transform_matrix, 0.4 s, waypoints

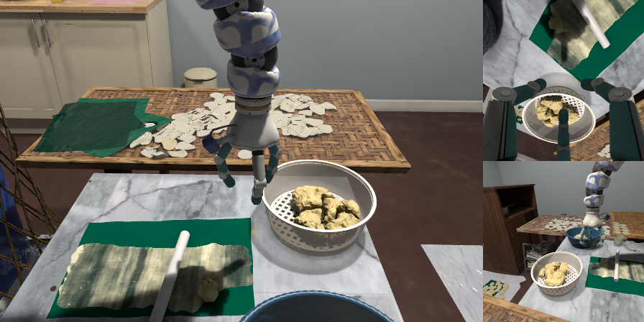R 769 -381 905, 0 1 -100, -22 98 1, 63, tips 0 -39 147, 34 20 147, -34 20 147. Camera 759 -978 1308, -1 86 -51, 100 2 1
matrix: -0.976 -0.217 0.000 0.769 -0.217 0.976 0.008 -0.381 -0.002 0.007 -1.000 0.905; gripper: 0.063; thumb: 0.000 -0.039 0.147; index: 0.034 0.020 0.147; middle: -0.034 0.020 0.147

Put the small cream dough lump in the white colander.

matrix: -0.940 -0.340 0.002 0.693 -0.340 0.940 0.002 -0.482 -0.003 0.001 -1.000 0.785; thumb: 0.000 -0.040 0.147; index: 0.035 0.020 0.147; middle: -0.035 0.020 0.147
